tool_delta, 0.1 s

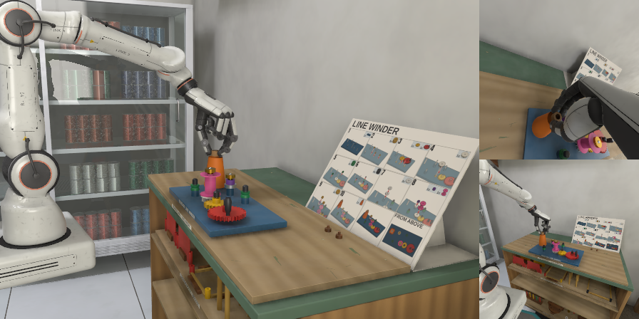R -70 234 1300, 0 100 0, 99 0 -11, 16, tips 22 47 176, 34 84 178, 9 85 177, -14 61 80, -31 59 72. Base. Camera 389, 0 20 98, 100 -2 0

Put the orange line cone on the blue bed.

R499500497500500500502t500500500i500502500m500502500r500499500l501500500 B500500500
